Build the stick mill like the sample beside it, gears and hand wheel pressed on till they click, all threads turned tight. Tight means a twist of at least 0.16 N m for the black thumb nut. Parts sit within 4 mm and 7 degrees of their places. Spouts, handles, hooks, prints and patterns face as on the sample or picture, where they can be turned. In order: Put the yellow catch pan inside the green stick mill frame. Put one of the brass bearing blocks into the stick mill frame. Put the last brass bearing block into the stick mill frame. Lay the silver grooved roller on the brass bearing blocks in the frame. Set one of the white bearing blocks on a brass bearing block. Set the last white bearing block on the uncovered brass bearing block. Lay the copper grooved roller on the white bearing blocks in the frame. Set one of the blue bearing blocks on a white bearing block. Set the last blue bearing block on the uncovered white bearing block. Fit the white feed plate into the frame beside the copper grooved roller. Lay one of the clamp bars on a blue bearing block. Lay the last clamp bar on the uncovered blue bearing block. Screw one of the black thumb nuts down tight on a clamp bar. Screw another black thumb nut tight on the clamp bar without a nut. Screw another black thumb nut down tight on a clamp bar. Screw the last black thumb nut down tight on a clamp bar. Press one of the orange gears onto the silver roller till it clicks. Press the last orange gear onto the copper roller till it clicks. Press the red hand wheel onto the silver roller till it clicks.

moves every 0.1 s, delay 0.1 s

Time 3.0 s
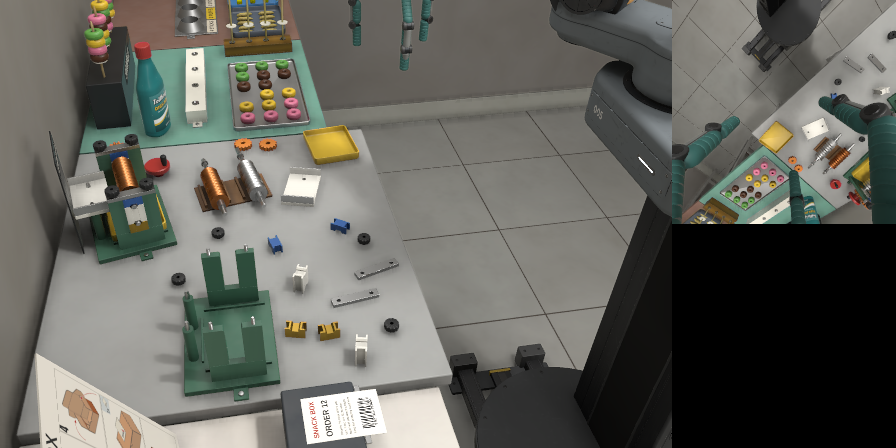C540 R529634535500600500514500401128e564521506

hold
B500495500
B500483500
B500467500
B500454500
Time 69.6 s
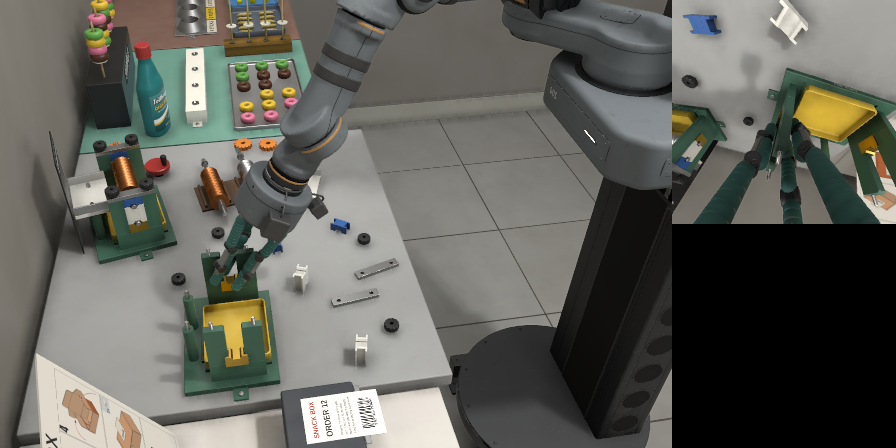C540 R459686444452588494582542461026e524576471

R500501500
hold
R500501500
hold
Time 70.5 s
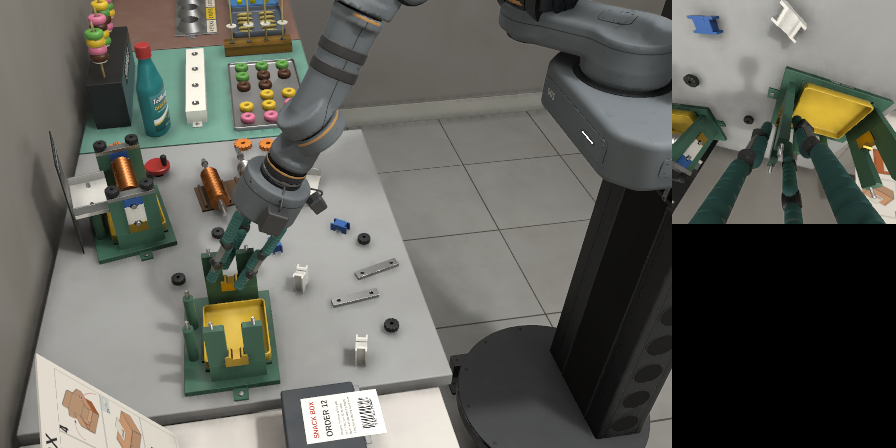C540 R459683444453588493583540461037e524572471

R500454507501505499500
R500459516501512497534
R501472527500521495500
R502487537500529494500
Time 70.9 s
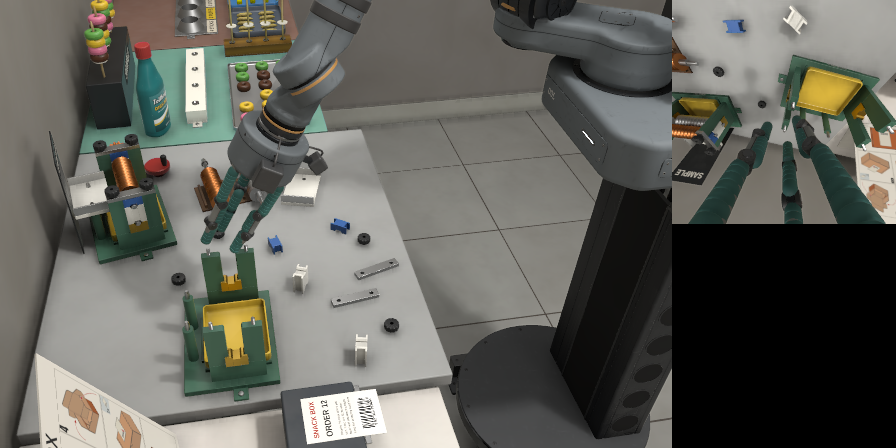C540 R459664448454589497580539454038e526554471

R502499545499535493500
R501505548498538492500
R502511548497539492500
R502514547496539494500
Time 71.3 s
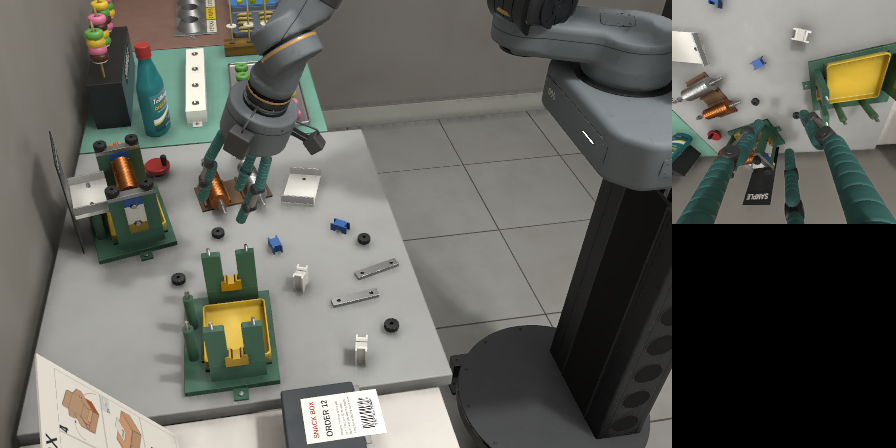C540 R460662463464593512557532424064e523551474

R502515547495539495500
R502514547494539495500
R501515546494538496500
R501515546493538497500
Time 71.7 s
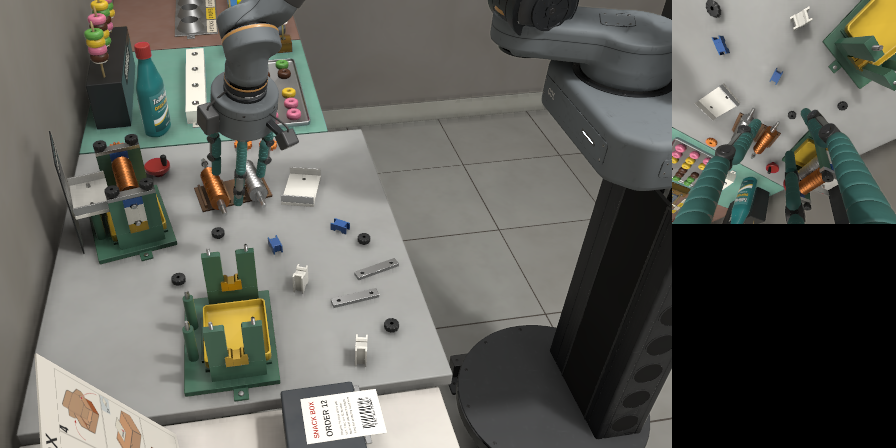C540 R461668486487597521499521402071e515558483

R501515545493538499500
R501515546493538500500
R501516546492538501500
R500517544492537502500
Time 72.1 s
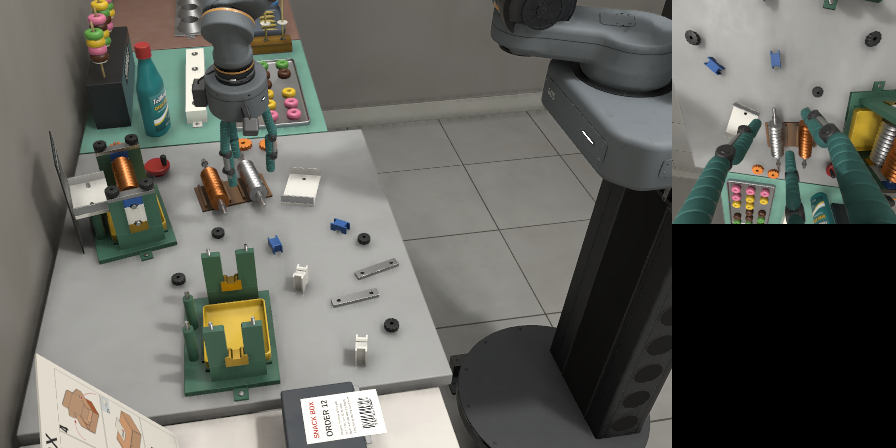C540 R462675507500599514445512418071e509566498

R500519541494534503500
R499519534495529503500
R499514524496521502500
R499509514498512501500
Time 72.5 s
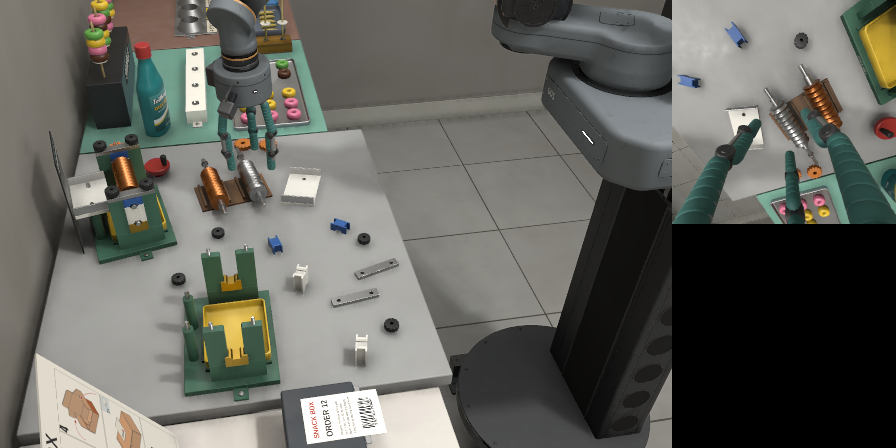C540 R463683524502600503410503456071e509574514

R499504506500505501500
hold
hold
R501500500
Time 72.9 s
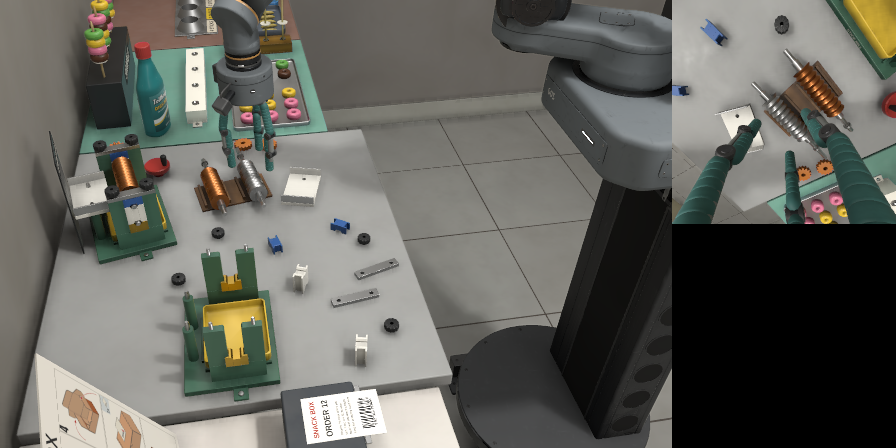C540 R463686528501600500406501466071e509577518

hold
hold
hold
R500504500
R500509500
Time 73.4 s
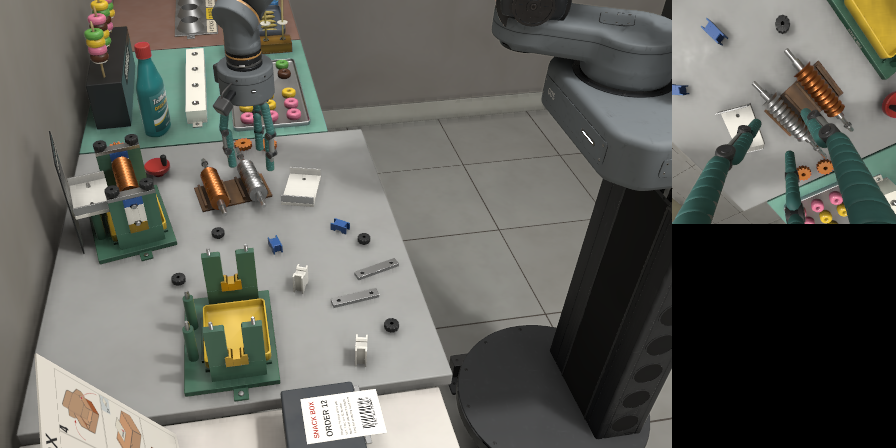C540 R463686528501600501406501466071e509577518

R500516500499500501500
R500521501
R500521502
R500518500
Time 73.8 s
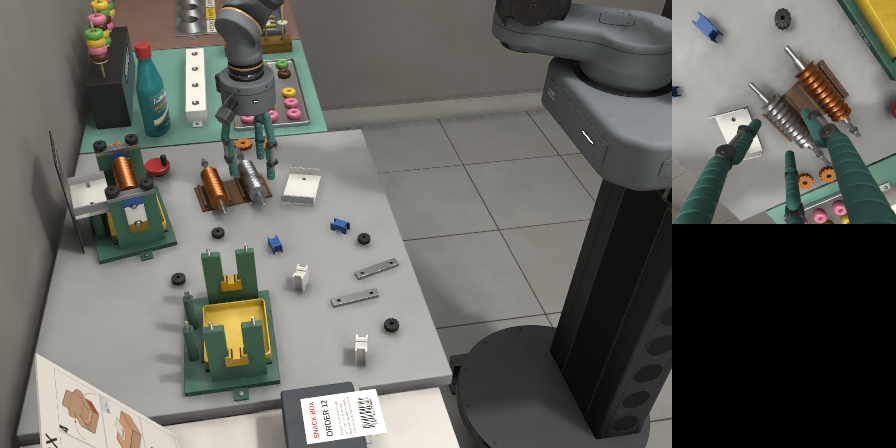C540 R463692528500600500406500466071e508581518

R500512499
R499507500
hold
hold
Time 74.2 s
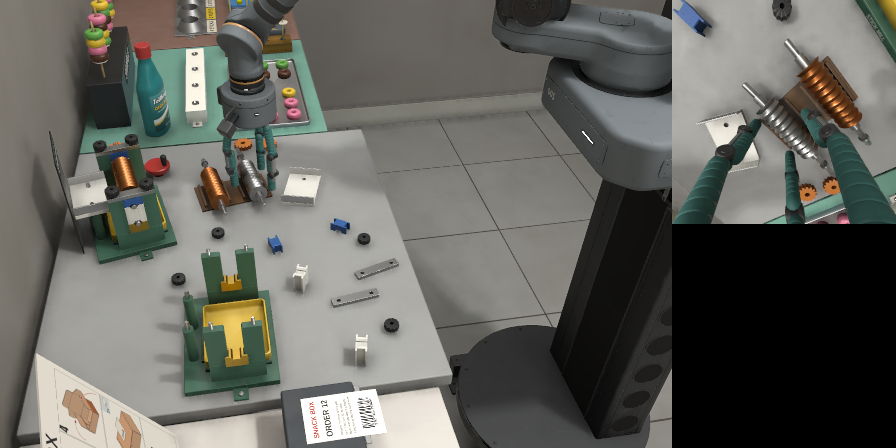C540 R463698528500600500406500466071e507586518

R500500500500500500473
hold
hold
hold
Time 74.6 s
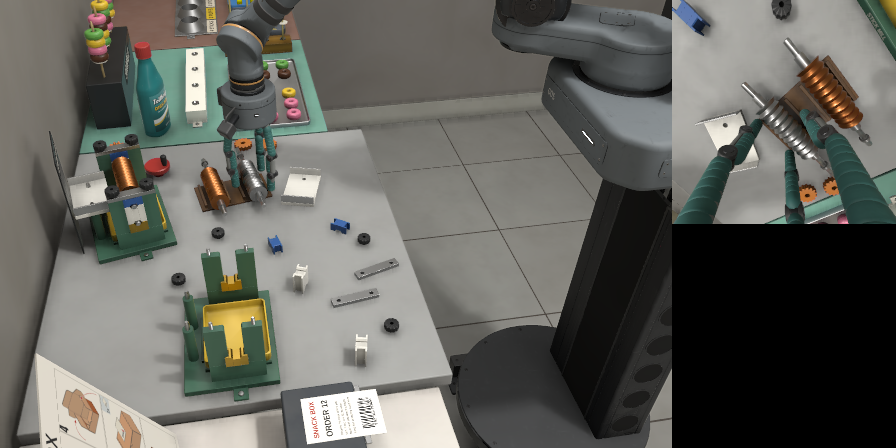C540 R463698528500600500406500466064e507586518

hold
hold
hold
hold
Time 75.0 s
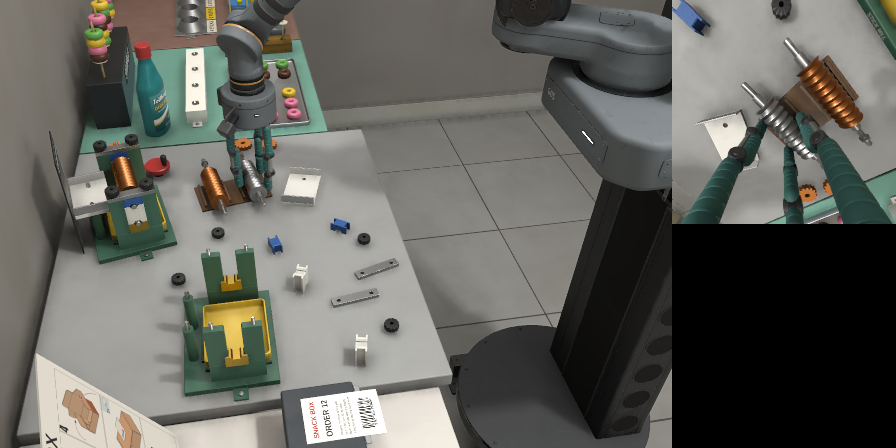C540 R463698528500600500406500466052e507586518

hold
R500500500500499500490
hold
hold
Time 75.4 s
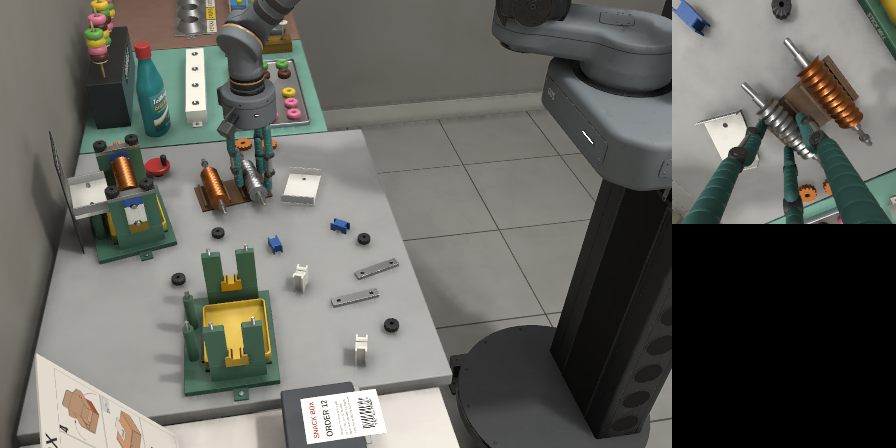C540 R463698528500600500406500466052e507586518

hold
hold
R500495500
R500490499
R500478497
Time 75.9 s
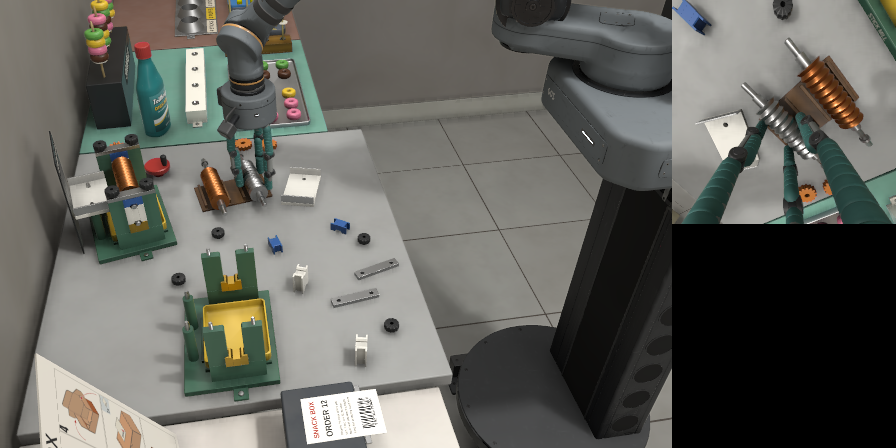C540 R463698528500600500406500466051e507586518

R501468492500501501500
R501460480500502501500
R501460467499502501500
R501465454499502501500
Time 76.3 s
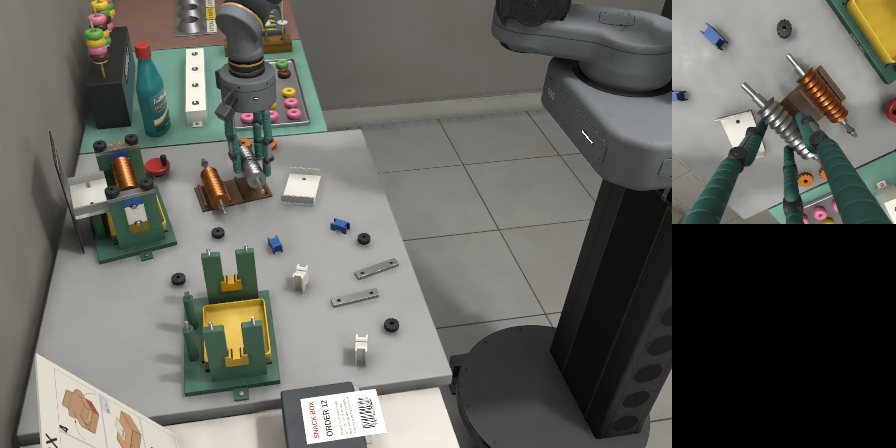C540 R463686524499600500406499467051e509574515

R503470446499503502500
R503471442500503502500
R503472441499503502500
R502474441499503502500
